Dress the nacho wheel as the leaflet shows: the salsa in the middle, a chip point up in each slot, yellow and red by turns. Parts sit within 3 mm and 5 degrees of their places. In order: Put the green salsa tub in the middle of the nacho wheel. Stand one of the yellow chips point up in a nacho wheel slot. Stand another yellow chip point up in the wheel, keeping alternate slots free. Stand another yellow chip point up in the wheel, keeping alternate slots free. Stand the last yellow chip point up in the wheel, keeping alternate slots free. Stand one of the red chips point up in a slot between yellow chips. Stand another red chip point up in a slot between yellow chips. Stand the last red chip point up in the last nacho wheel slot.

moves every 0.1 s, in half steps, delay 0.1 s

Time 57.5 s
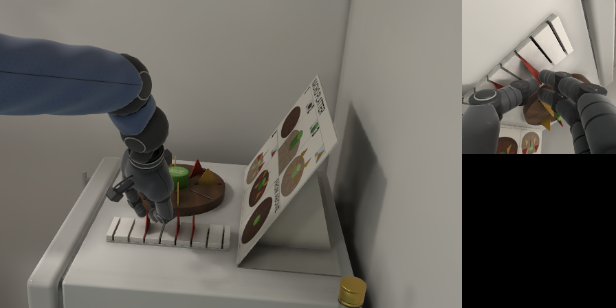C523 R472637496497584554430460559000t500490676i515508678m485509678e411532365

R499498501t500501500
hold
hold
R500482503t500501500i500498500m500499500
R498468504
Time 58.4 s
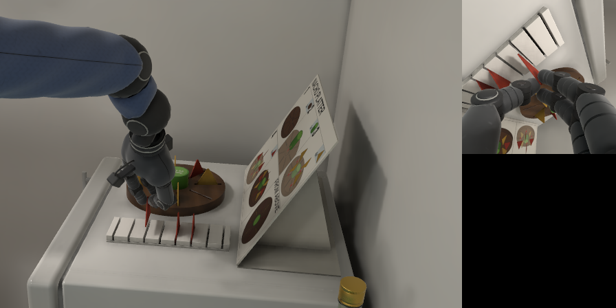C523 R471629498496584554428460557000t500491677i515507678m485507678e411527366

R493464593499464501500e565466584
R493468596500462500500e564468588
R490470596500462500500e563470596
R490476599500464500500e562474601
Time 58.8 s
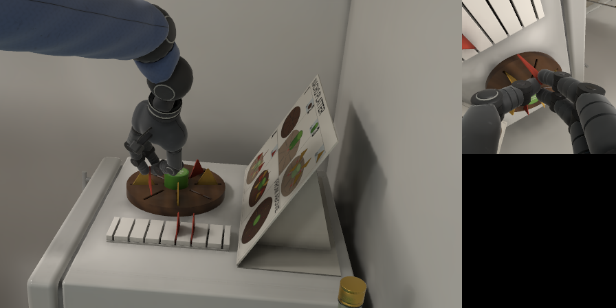C523 R470622517482584550416460536000t500491676i515507678m485507678e424519384

R491484600500464500500e560478608
R490492601501462501500e558480617
R490506601501462501500
R491518597500462500500
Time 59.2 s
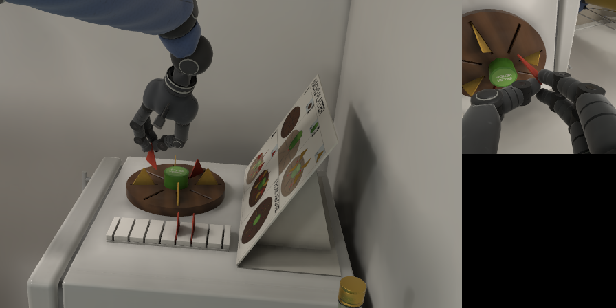C523 R468618538468584543409459511000t500491676i515507678m485507678e437512408

R493536579500462500500
R493548555500466500500
R494548529500470500500
R498534513501478499500
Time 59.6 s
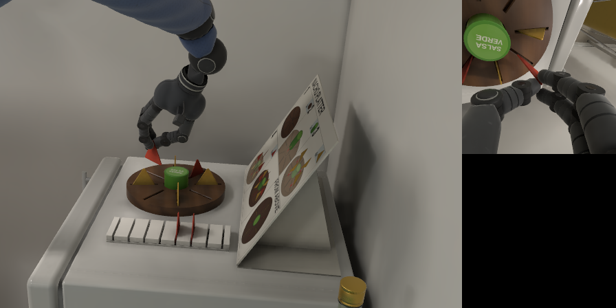C523 R466626555456584532410459485000t500491676i515507678m485507678e446512434

R498516504501490499500
hold
R499498501499500499500
hold
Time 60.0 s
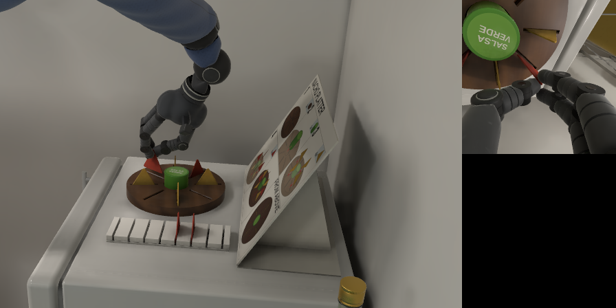C523 R466631556453584528412459476000t500491676i515507678m485507678e448512441

hold
R500504503497502500500
R500510503496504501500
R499514501
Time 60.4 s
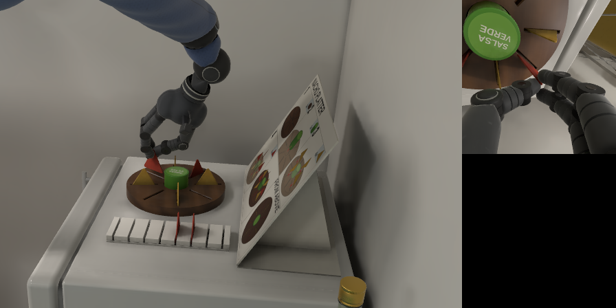C523 R466631556453584527412459476000t500491676i515507678m485507678e448512442

R497512503
R497512503e504504510
R497512503
R499512501
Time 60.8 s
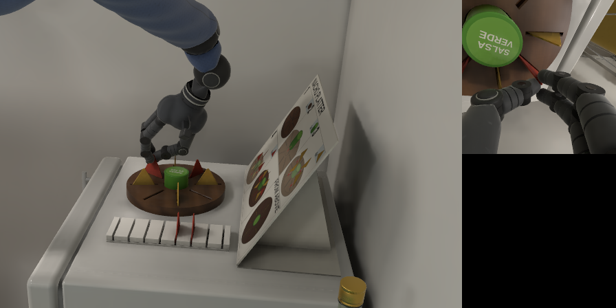C523 R466635556453584527412458478000t500491676i515507678m485507678e449513443

R500510503
hold
R497500503
hold
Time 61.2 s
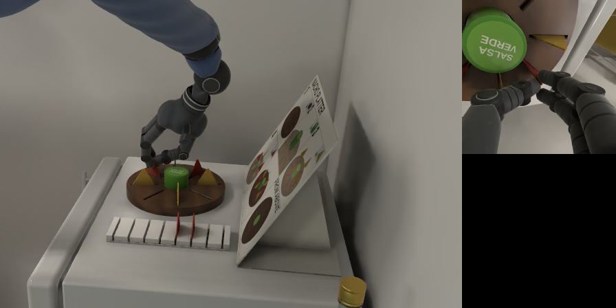C523 R466637556453584527412458478000t500491676i515507678m485507678e450515443

hold
Rt500501500
R499500501i500499500
Rt500499500i500501500m500501500
R499494501t500497500i500502500m500503500
R497478503t500496500i500504500m500504500
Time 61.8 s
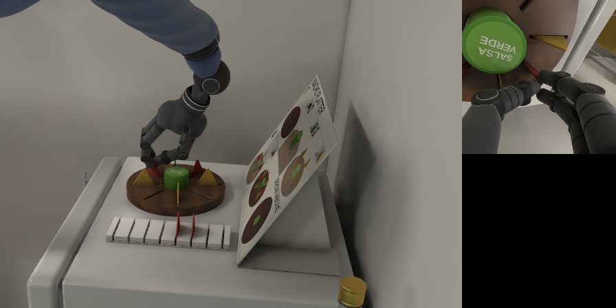C523 R466637556453584527412458478000t500491676i515508678m485507678e450515443

R499462499500502500500t500500499i500500499m500501500
R505464476500510500500t500498500i500503500m500503500
R514474450500522500500
R523484425500532500500
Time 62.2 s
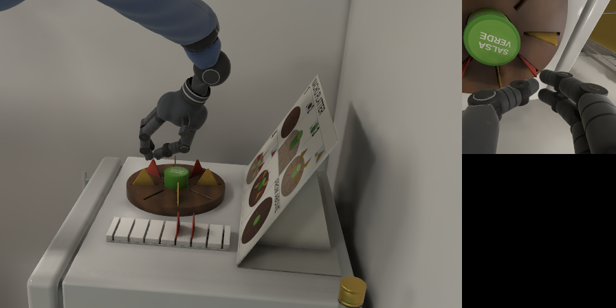C523 R467631554454584528411458481000t500489676i515510678m485510678e448512439

R527488408501538499500e466522374
R529490404501540499500t500499500e458526368
R529490404501540499500m500501500e453526377
R530494405501540499500e449526384
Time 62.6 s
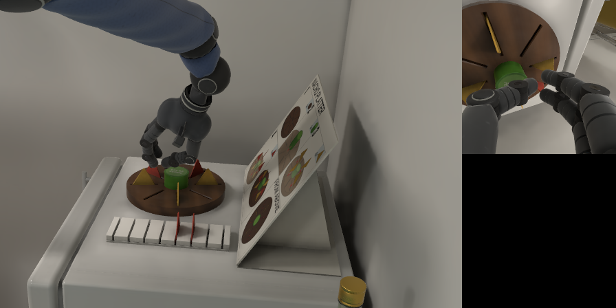C523 R473629535464584540409459505003t500487676i515512678m485512678e441516413

R528496406501540499500e444526391
R529498404501542501500e441528397
R528498406503540500500
R527500413501540499500
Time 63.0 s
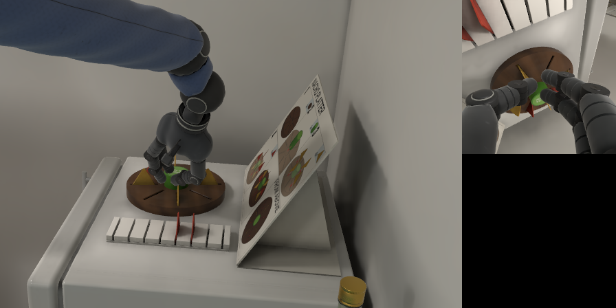C523 R480628514479584550415459532004t500486676i515512678m485513678e428521388

R521504425500538497500
R515506446499532499500
R509508465500524500500e471514465
R503504486500514500500e484510479
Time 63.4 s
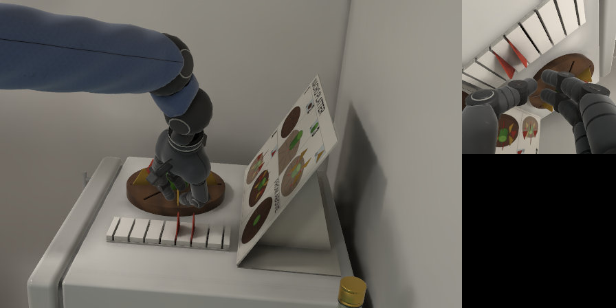C523 R486629497494583555427459554004t500486676i515512678m485513678e416528372

R500498497e493508490
Re500502500
hold
hold
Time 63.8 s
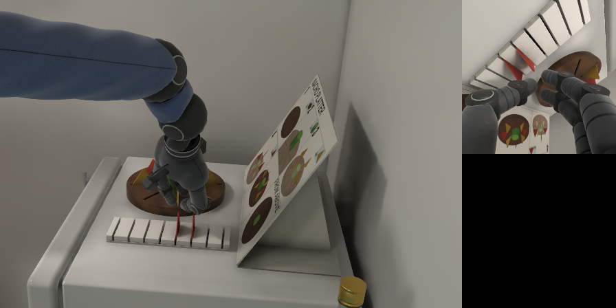C523 R487630495498583556430459559004t500486676i515512678m485513678e414528369

R499510501
R499522501
R497524503
R498518504
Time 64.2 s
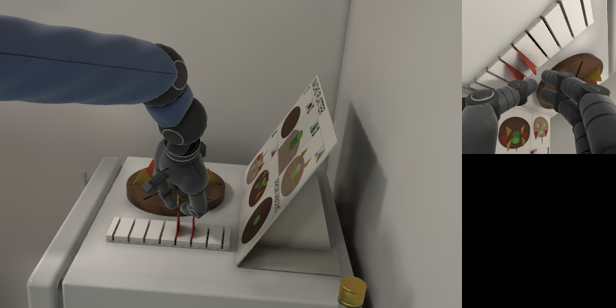C523 R487633495497583555430459558004t500486676i515512678m485513678e415530369

R500512503
R499510501t500503500i500495500m500496500
R499508501t500504500
R497506503t500504500i500495499m500496500
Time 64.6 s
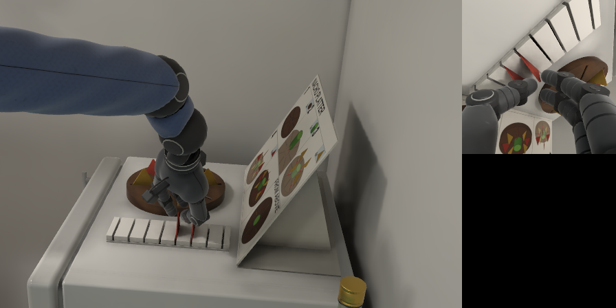C523 R487637495497583555430459558003t500487676i515512678m485512678e416532369

Rt500501500i500498499m500499500
Rt500501499i500498499m500499499
Rm500499500
hold
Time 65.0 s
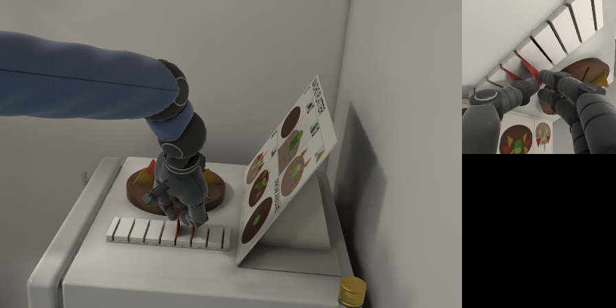C523 R487638495498583556430459558000t500490676i515508678m485509678e416532369

Rt500501500
hold
R499494501
R499482501
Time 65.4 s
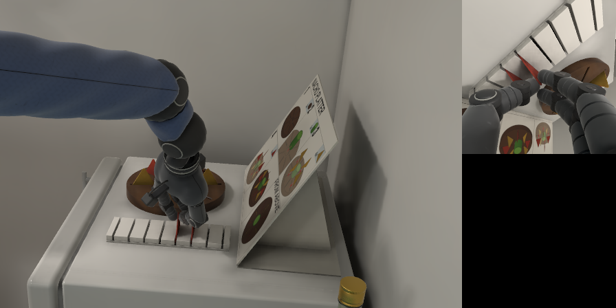C523 R487638495497583556430459558000t500490676i515507678m485508678e416532369

R498466504
R501456513500494500500e501474510
R503454524500486500500
R510462550499470501500
